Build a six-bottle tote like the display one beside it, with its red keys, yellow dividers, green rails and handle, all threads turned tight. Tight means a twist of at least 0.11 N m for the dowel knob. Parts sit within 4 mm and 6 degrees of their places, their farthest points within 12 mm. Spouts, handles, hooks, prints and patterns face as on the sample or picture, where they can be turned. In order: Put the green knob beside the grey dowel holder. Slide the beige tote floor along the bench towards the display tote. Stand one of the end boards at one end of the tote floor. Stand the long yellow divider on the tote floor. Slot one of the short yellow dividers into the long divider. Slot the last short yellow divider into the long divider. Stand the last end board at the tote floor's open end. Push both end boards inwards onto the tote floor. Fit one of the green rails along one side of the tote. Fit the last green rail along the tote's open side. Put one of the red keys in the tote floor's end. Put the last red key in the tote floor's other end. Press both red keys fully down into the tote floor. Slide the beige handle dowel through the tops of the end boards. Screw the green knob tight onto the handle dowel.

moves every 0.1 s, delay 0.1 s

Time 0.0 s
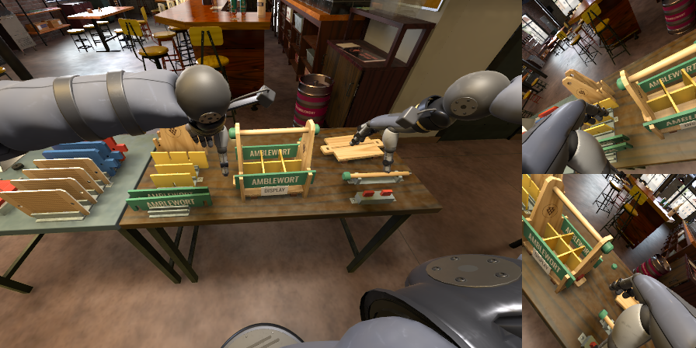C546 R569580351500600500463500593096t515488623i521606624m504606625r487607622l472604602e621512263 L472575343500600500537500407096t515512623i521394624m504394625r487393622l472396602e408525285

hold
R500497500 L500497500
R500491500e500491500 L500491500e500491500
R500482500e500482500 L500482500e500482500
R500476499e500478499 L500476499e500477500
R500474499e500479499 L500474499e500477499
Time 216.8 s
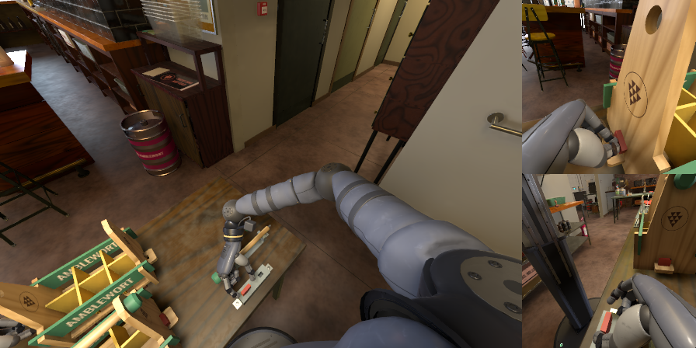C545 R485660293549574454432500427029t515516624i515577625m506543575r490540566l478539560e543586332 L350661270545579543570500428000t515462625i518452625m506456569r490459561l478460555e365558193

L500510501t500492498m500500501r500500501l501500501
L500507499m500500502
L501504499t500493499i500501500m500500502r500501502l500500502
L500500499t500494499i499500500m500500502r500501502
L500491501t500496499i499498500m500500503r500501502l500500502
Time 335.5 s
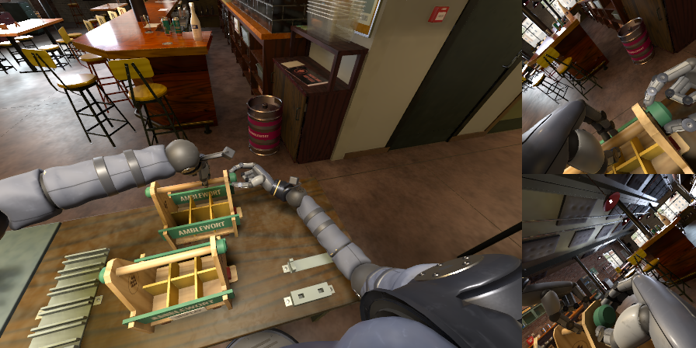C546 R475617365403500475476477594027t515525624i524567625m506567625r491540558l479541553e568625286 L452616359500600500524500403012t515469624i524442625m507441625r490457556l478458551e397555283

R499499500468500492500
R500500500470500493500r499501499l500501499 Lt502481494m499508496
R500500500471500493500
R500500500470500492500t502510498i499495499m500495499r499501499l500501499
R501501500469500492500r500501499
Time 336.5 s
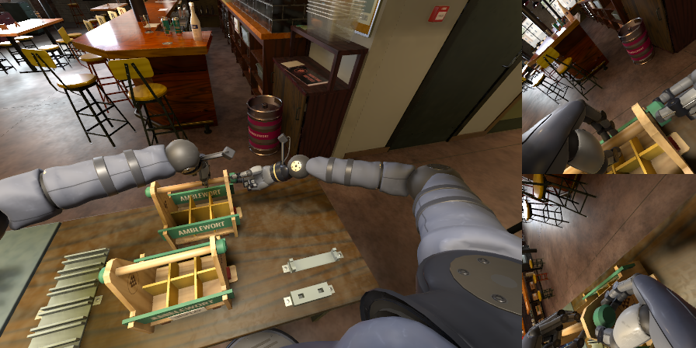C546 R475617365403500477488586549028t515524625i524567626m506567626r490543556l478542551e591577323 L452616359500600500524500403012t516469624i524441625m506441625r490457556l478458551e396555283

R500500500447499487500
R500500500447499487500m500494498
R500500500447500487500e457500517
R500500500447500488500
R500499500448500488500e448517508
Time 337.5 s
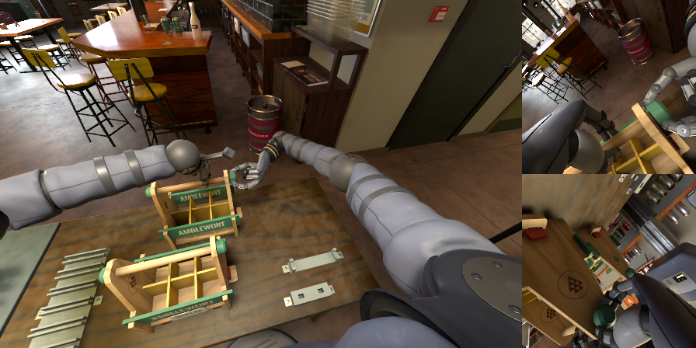C546 R475617365403501476523529407027t515525624i524567625m506567625r490543556l478542551e550581333 L452616359500600500524500403012t516469624i524441626m506441625r490457556l478458551e397555283

R501501499499500501500
hold
hold
Rt502511498i498493499m500494498 Lt500485495i498510496m499506497
R500500499t501504499i499498499m500498499 Lt500494499i499504499m500503499
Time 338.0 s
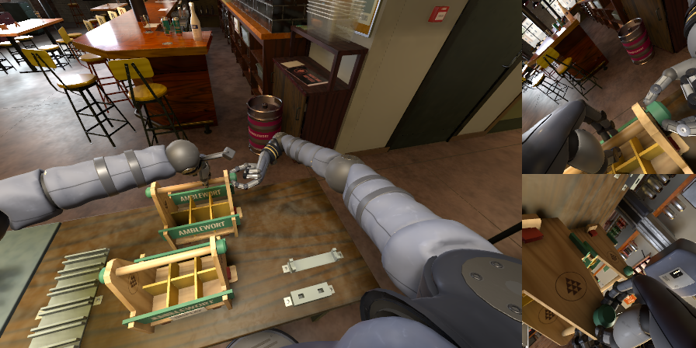C546 R475618365403501476523527406027t516525624i524567626m506567625r490543556l478542551e549581333 L452616359500600500524500403012t516469624i524441626m506441625r490457556l478458551e397555283

Rt500499500i500501500m500501500 Lt500501500i500499500m500499500
Rt500498500i501502500m500502500 Lt500502500i500498500m500498500
Rt500497500i500503500m500503500 Lt500503500i500497500m500497500
Rt500496500i500504500m500504500 Lt500504500i500496500m500496500
Ri499504500m500505500r500499502l500500502 Li500495500m500495500r500502503l500501501
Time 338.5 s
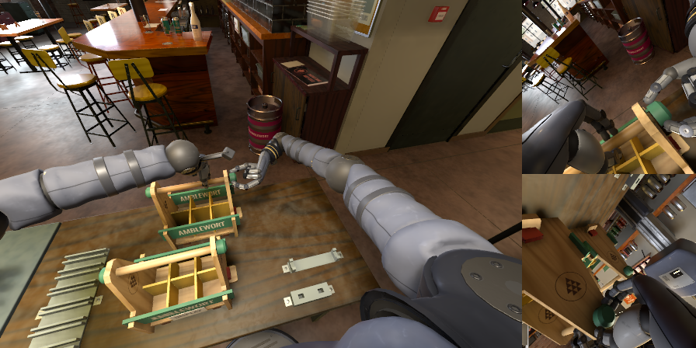C546 R475617365403501476523527406033t516522625i525571626m506570626r490543556l478542551e549582333 L452616359500600500524500403018t516472624i524438626m506438626r490457556l478458551e396555283

Rr500498506l501498505 Lt499501500r500502507l501502505
Rr500498504l501497505 Lr500500505l500502504
R499500500r500498507l501498505 Lr500500503l501501506
R499500500502500501500l500500503 Lt500499500r500500502
R499500500516500504500t499500500r500499504l500500502 Lr500500502l501501504
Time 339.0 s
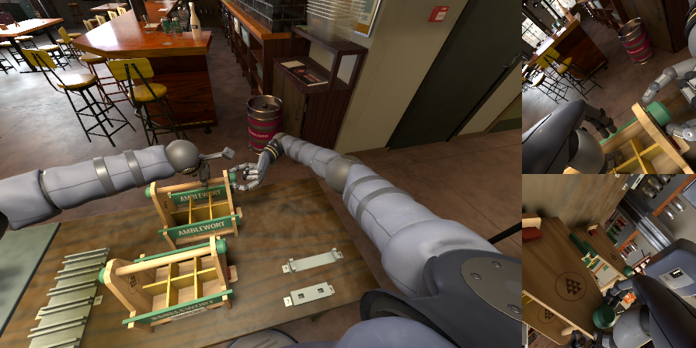C546 R475618365403500476523527406039t516520625i524574626m506574626r490540563l479539557e549582333 L452616359500600500524500403025t515473624i524434626m506434626r490459562l478460556e396555282

R500501500532500507500r500500502l500500502 Lr500500502l500500502
R502500500542500510500 Lr500500502l500500501
R502500499547500512500
R501499499551500512500
R500500499552500512500 Lr500501501
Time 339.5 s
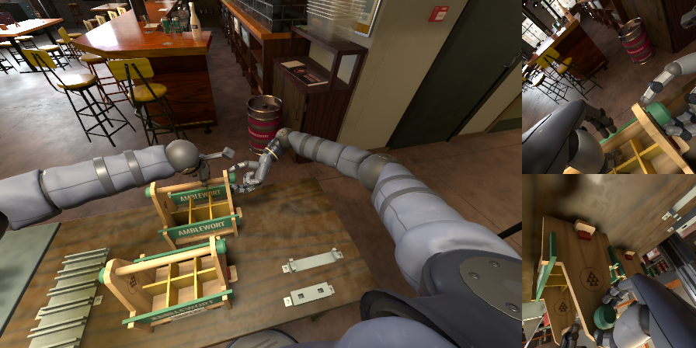C546 R475618365403500476513582445040t515520625i524574626m506574626r490540566l478540559e568579332 L452616359500600500524500403024t515473624i524434626m506434626r490459565l478461559e396555282

R500499500552500513500
R500500500552500513500
R500500500552500513500e529505482
R500500500552500513500
R500500500549501512500
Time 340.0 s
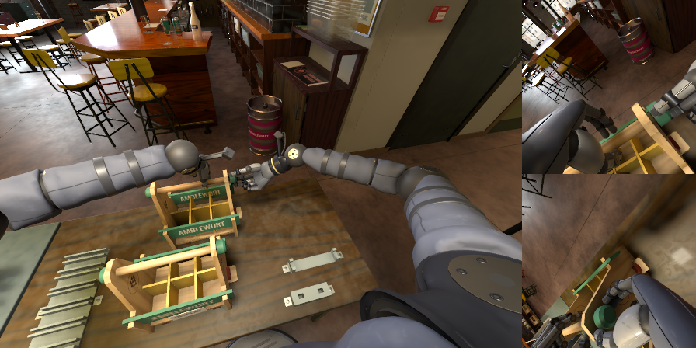C546 R475617365403500475490592538040t515520625i524574626m506574626r490540566l478540559e588580323 L452616359500600500524500403024t515473624i524434626m506434626r490460566l478461559e396555283

R500500499542501510500
R499501499536500509500
R498501499534500509500
R499501500532500509500
R500501500531500508500
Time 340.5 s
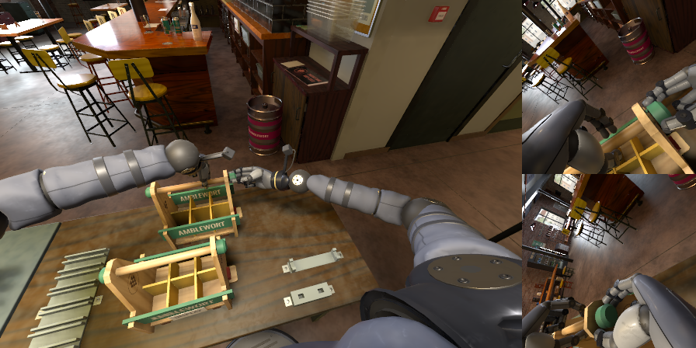C546 R475617364403500475477540589040t515520625i524574626m506574626r490540566l478540559e592595311 L452616359500600500524500403024t515473624i524434626m506434626r490460566l478461559e396555282

R501501500531501508500
R500501500533501508500
R500500501535501509500
R500500501537500510500
R500500500542500511500
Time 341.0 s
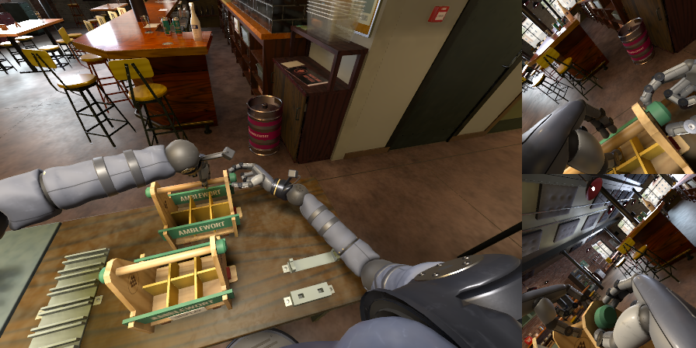C546 R475617365403500476476479595040t515520625i524574626m506574626r490540566l478540559e571624287 L452616359500600500524500403024t515473624i524434626m506434626r490460566l478461559e396555283

R500500500546500511500
R499499500550501512500
R499499500552500513500
R500499500550500512500
R500499500548500511500e484465555
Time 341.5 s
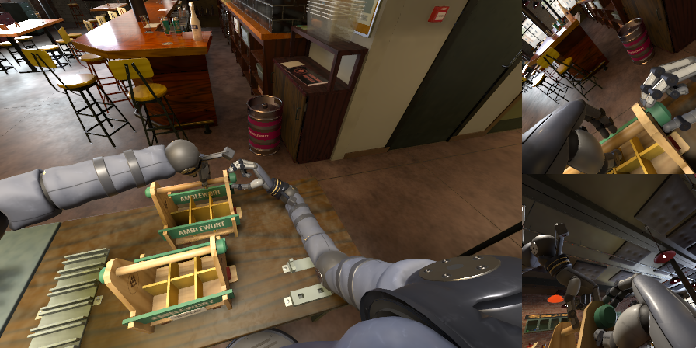C546 R475618365403499476490410543040t515520625i524574626m506574626r490540566l478540559e544625293 L452616359500600500524500403024t515473624i524434626m506434626r490460566l478461559e396555283

R500499500535499508500
R502499501517499503500
hold
hold
hold
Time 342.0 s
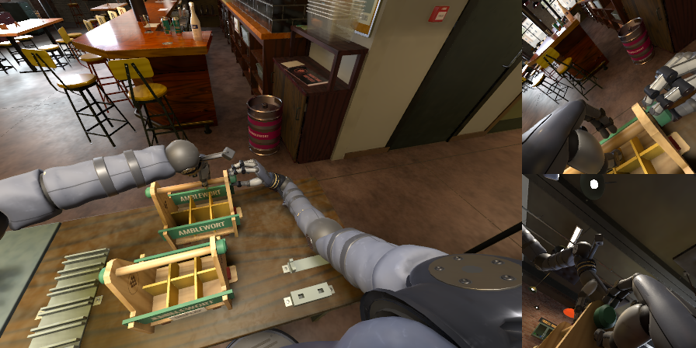C546 R475618365403500476500400504040t515520625i524574626m506574626r490540566l478540559e539614309 L452616359500600500524500403024t515473624i524434626m506434626r490460566l478461559e396555282

R500500500
hold
L500500501
hold
L500500500
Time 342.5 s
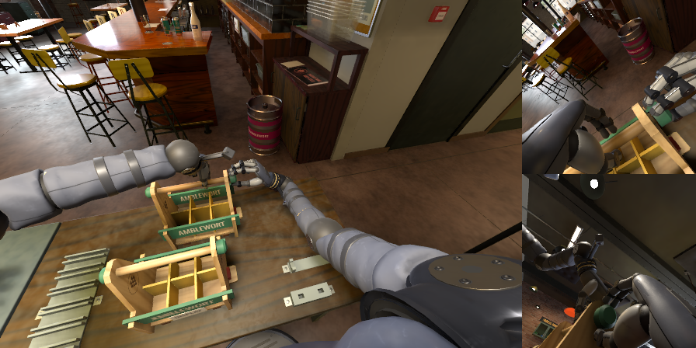C546 R475618364403500476499400504040t515520625i524574626m506574626r490540566l478540559e539614309 L452616359500600500524500403024t515473624i524434626m506434626r490460566l478461559e397555283

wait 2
Lt500495500i500506500m500506500
hold
Lt500498500i500507500m500506500
Lt500501500i500507500m500506500
Li500507500m500506500
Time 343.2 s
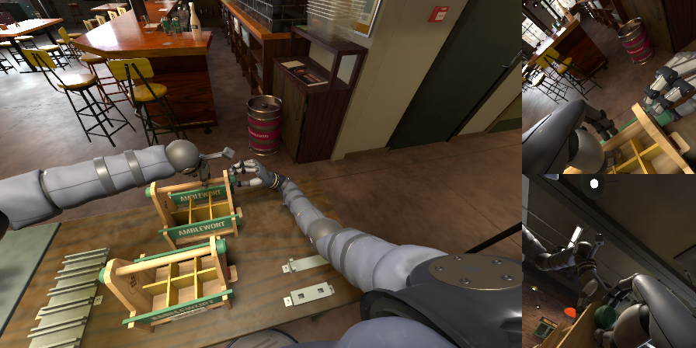C546 R475618365403500476499400504040t515520625i524574626m506574626r490540566l478540559e539614310 L452616359500600500524500403016t515470625i524439626m506439626r490460566l478461559e396555283

Lt500497499i499503499m500501499
Lt501485496i498505497m500504497r500500499l501500499
Lt502475492i497509496m499508495r500500497l501500497
Lt503471489i497513494m499511494
Lm499512494r500500497
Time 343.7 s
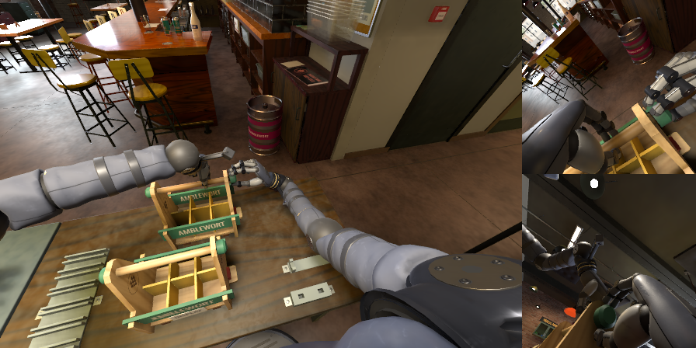C546 R475618365403500476499400504040t515520625i524574626m506574626r490540566l478540559e539614309 L452616359500600500524500403013t515470624i524442626m506442625r490460565l479461558e396555283

Li498515494r500500497l500500498
Ll501500498
Lr500500497l500499498
Rt500506500i500494500m500494500 Lr500499497l500499498
hold
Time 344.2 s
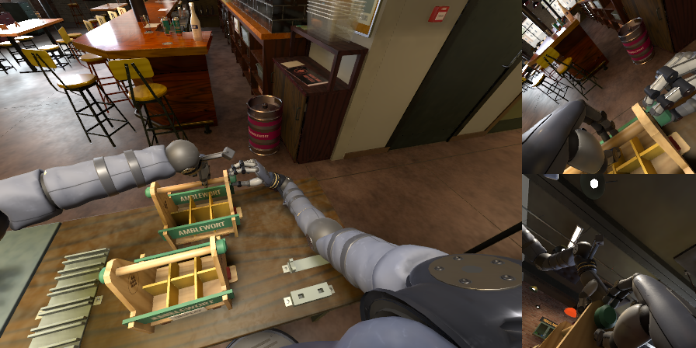C546 R475618365403500476499400504039t515520625i524574626m506574626r490540566l478540559e539614309 L452616359500600500524500403012t515469624i524442626m506442625r490460560l479460554e397555283

Ri500493500m500494500 Lr500499498l500499498
Rt501500500i500493500m500494500
Rt500499500i500496500m500499500
Rt501506499i499497499m500497499 Lr500499498l500499499
Rt501513497i499497498m500496498r500500498l500500498
Rt501517496i499495498m500494497r500500497l501500497
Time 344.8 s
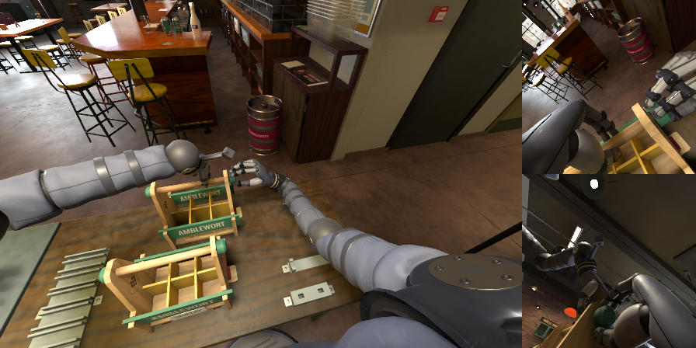C546 R475617365403500476499400504030t515522625i524566626m506568626r490540566l478540559e539614310 L452616359500600500524500403012t515469624i524442626m506442625r490459557l478459552e396555283

R500500500495500499500t501515496i499494498 Lr499498499
R500500500479500495500i499493499m500493498r500500497l501501498
R500500500462500491500t501513497i499493498r500500497l501500498
R501500500454501488500i499492498l500500498e526532450
R501500500451501488500m499492497r500500497l500500498
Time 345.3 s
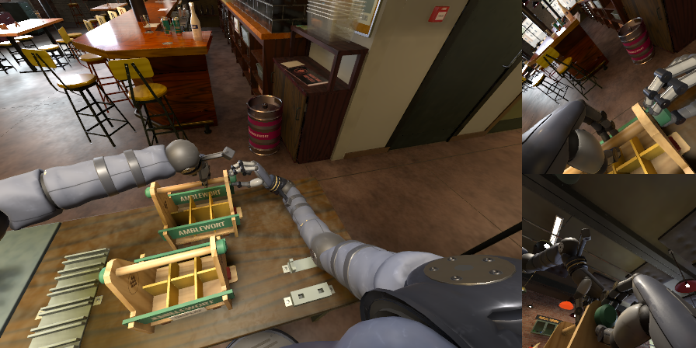C546 R475618365403500475492406532027t515525624i524567626m507569626r490540562l479540556e542621300 L452616359500600500524500403012t515469624i524442626m506442625r490457556l478458551e397555283

R501500500450501488500
R501500500451501488500r500501497l500501498e547505478
R500500500455501489500
R500500500459501490500
R500500500463500491500m500493498r499501499l500501498e559469528
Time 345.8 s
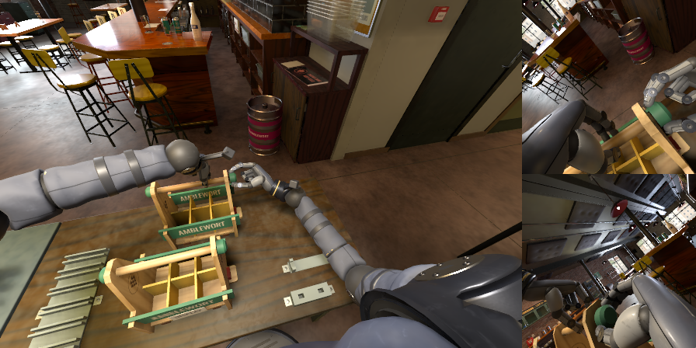C546 R475617365403500476477468592027t515525624i524567625m506568625r490541558l479541553e564627285 L452616359500600500524500403012t515469624i524442626m506442625r490457556l478458551e397555283

R500500500467500492500
R500501500469500492500
R500501500470500492500r500501499
R500500499470500493500
R501501499470500493500e514437542
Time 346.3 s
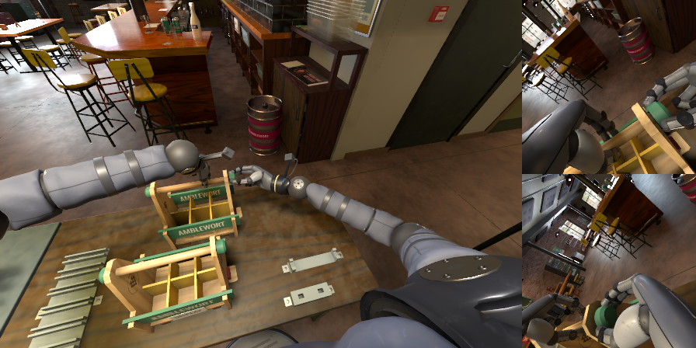C546 R474617365403500476477530593027t515525624i524567625m506568625r490542557l478542551e589604305 L452616359500600500524500403012t515469624i524442626m506442625r490457556l478458551e396555283

R501502500470500492500
R501502500464500490500
R501501500457500489500
R501501500452500488500
R501501500451499488500
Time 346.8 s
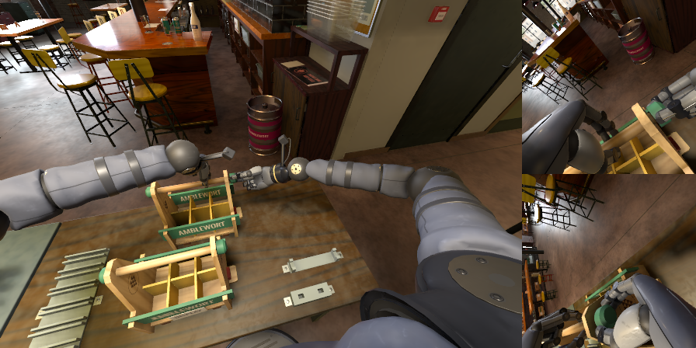C546 R475618365403500477486582556027t515525624i524567625m506568626r490542556l478542551e592578322 L452616359500600500524500403012t515469624i524442626m506442625r490457556l478458551e397555283

R500500499465499491500
R500499499484499496500
hold
hold
R500500500479500495500
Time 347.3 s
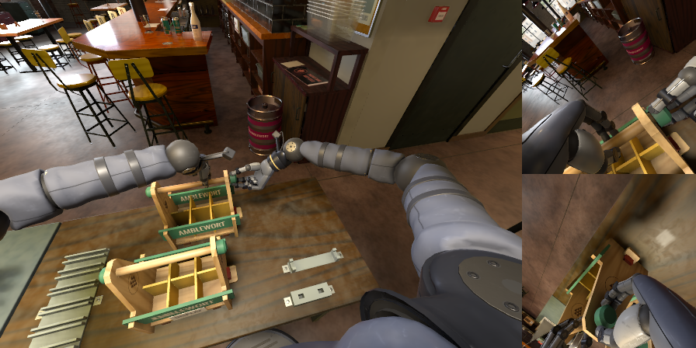C546 R475618365403500476498600509027t515525624i524566625m506568626r490542556l478542551e586575327 L452616359500600500524500403012t515469624i525442626m506442625r490457556l478458551e397555283

R500501500457500490500
R500501500448500487500
R500500500452500488500e459502514
R500499499470500493500
R501499499489499498500
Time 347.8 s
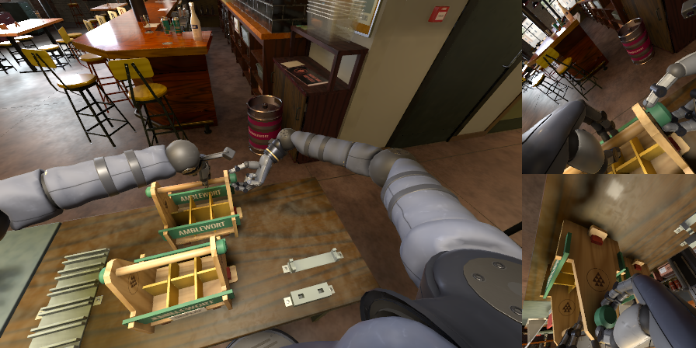C546 R475618365403501477514583445027t515525624i524566625m506568626r490542556l478542551e571575332 L452616359500600500524500403012t515469624i525442626m506442625r490457556l478458551e397555283

hold
hold
R500500500484500496500
R500499500468500492500e467517500
R500500500462500491500
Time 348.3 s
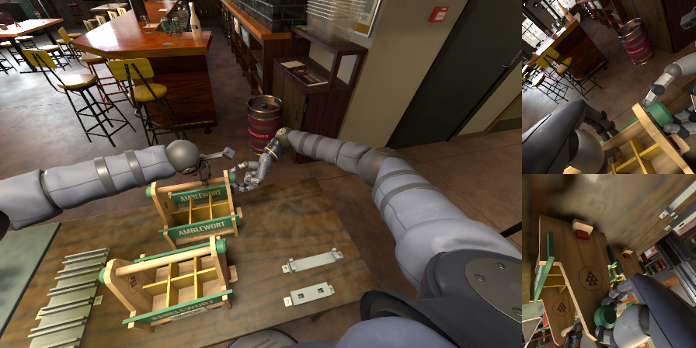C546 R475618365403500476517570431027t515525624i524566625m506568626r490542556l478542551e565576334 L452616359500600500524500403012t515469624i525442626m506442625r490457556l478458551e396555283

R500500499464500492500
R501499499477500495500
hold
hold
R501500500
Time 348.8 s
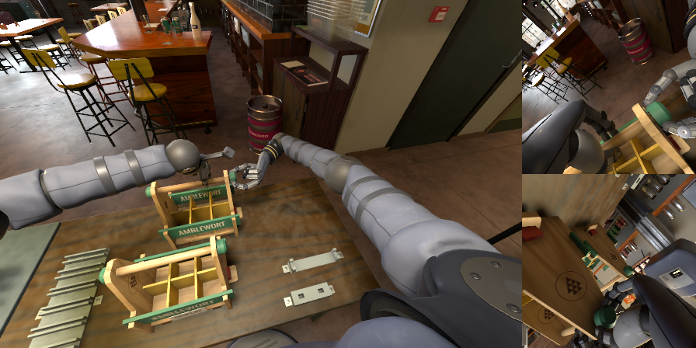C546 R475618364403500476523526406027t515525624i524567625m506568626r490542556l478542551e548582333 L452616359500600500524500403012t515469624i525442626m506442625r490457556l478458551e397555283

Rt500510498i499495499m500495498r500501500 Lt502480493i497511496m500509496
R500500500t500503500i500498500m500498500 Lt500493498i499504499m500503499
Rt500499500i500501500m500501500r500499500 Lt500501500i500499500m500499500
R500500500t500498500i500502500m500502500r500499500 Lt500502500i501498500m499498500
Rt500497500i500504500m500504500 Lt500503500i500497500m500497500
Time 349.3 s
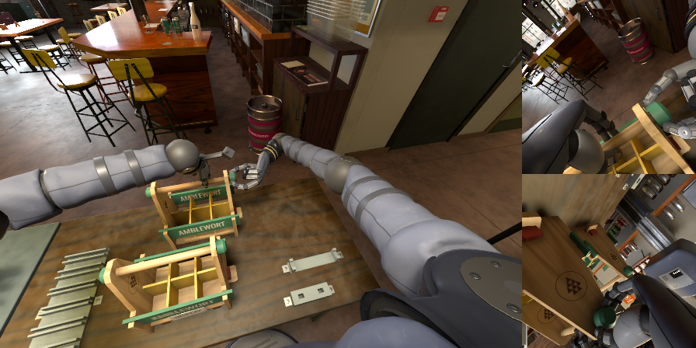C546 R475618364403500476523527406029t515523625i524567626m507568626r490543556l478542551e548582333 L452616359500600500524500403014t515470624i524441626m506441625r490457556l478458551e397555283

Rt500496500i500504500m500504500 Lt500503500i500496500m500496500
Ri500505500m500504500r500500503l500498504 Lt500504500i500494500m500494500r500502504l501502503
Rt500499500r500499504l500499503 Lt500501500i499495500l500501503
Rr500499508l501498506 Lt500499500r500502507l501502505
Lr500500504l500501502
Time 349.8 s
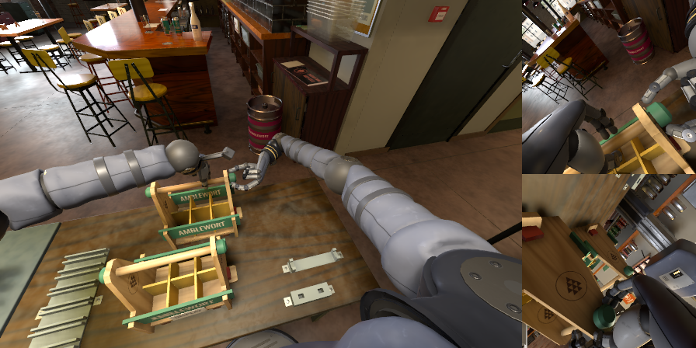C546 R475618364403500476523527406039t515519625i524573626m507574626r490541559l478540553e548582333 L452616359500600500524500403025t515475624i524435626m506434625r490458559l478459553e396555283

R500500500503500500500l500500503 Lr500500502l500500502
R500500500517500504500r500500502l500500502 Lr500500502l500500502
R500500500532500508500l500500502 Lr500500502
R501500500542500510500r500500501
R502500499548500512500 Lr500500502l501500501
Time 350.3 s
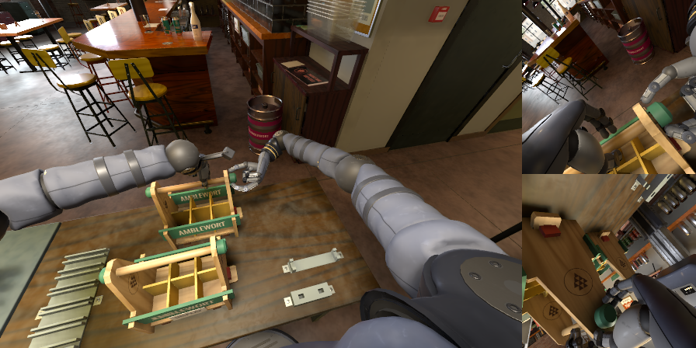C546 R475618364403500476521550416039t515520625i524574626m507574626r490540565l478539558e557581333 L452616359500600500524500403024t515473624i524433626m506434625r490459564l478460557e397555282

R501499499552500513500e551493489 Ll501500501
R500499500553500512500
R500500500552500512500 Lr500501501l500501501
R500500500552500513500
R500500500552500513500
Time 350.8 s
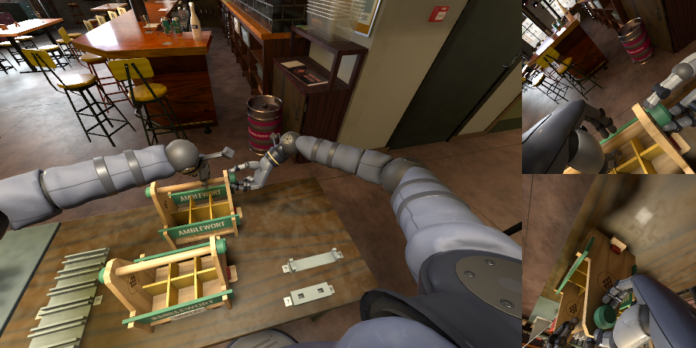C546 R475618365403500476502600492039t515520625i524574626m507574626r490541566l478539559e582579327 L452616359500600500524500403024t515473624i524433626m506434625r490459566l479460559e396555283

R500500500552500513500e523510481
R500500500548501512500
R500501499540501510500
R499501499535500509500
R498500500533500509500
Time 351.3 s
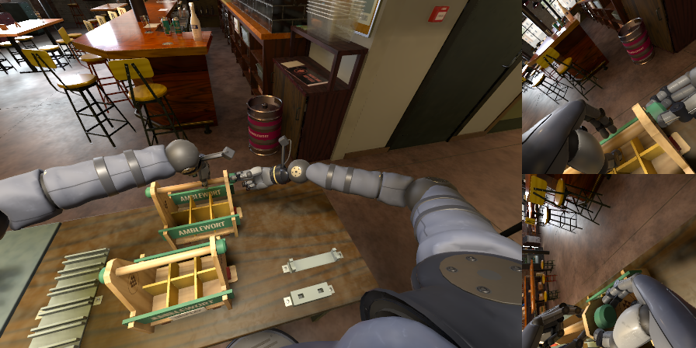C546 R475617364403500476482567572039t515520625i524574626m507574626r490541566l478539559e593586317 L452616359500600500524500403024t515473624i524433626m506434625r490460566l478461559e396555283

R499501500532500508500
R500501500531500508500
R501501500531501508500
R501501500533501508500
R500500500535501509500
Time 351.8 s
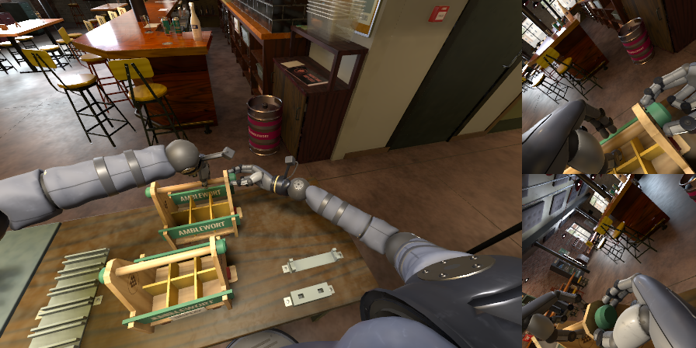C546 R474617364403500475476512596039t515520625i524574626m507574626r490541566l478539559e582615296 L452616359500600500524500403024t515473624i524433626m506434625r490460566l478461559e396555283

R500500500537500510500
R500500501542500511500
R500500501547500511500
R499499500550500512500
R499499500551500513500
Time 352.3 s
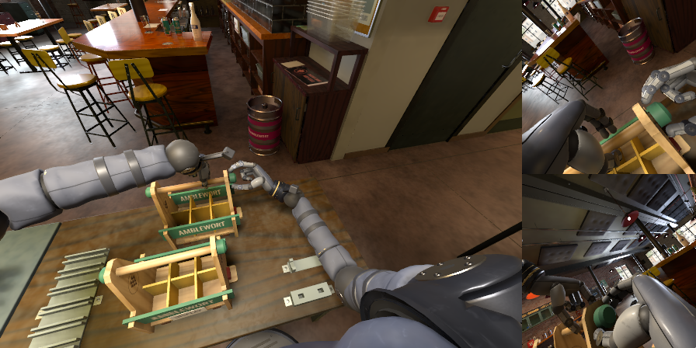C546 R475618365403500476480441578039t515520625i524574626m507574626r490541566l478539559e552628285 L452616359500600500524500403024t515473624i524433626m506434625r490460566l478461559e397555283

R500499500550500512500
R500499500548500511500e484466554
R501499500535500508500
R502499500517500503500
hold
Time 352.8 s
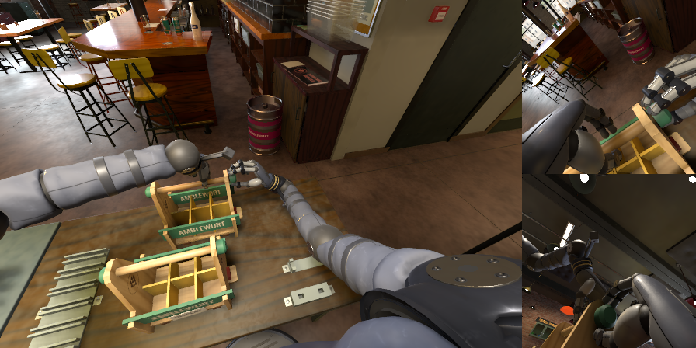C546 R475617364403499477499400508039t515520625i524574626m507574626r490541566l478539559e539615307 L452616359500600500524500403024t515473624i524433626m506434625r490460566l478461559e397555282

hold
hold
R500500501
Lt500495500i500506500m500505500
hold
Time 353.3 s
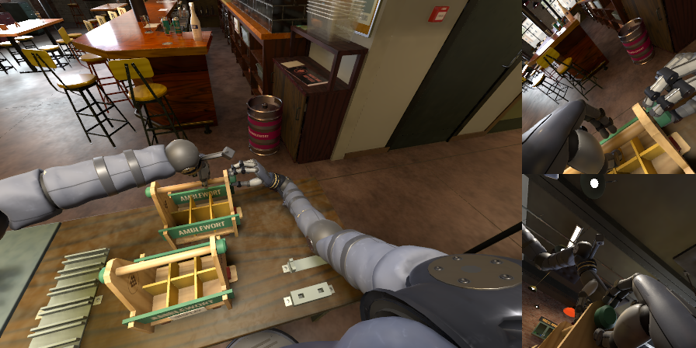C546 R475617364403500477499400504039t515520625i524574626m507574626r490541566l478539559e539614309 L452616359500600500524500403024t515473624i524433626m506434625r490460566l478461559e396555283

Lt500498500i500507499m500505500
Lt500501500i500507500m500505500
Li500506500m500505500
Li500500499m500505500
Lt500498500i500503499m500501500
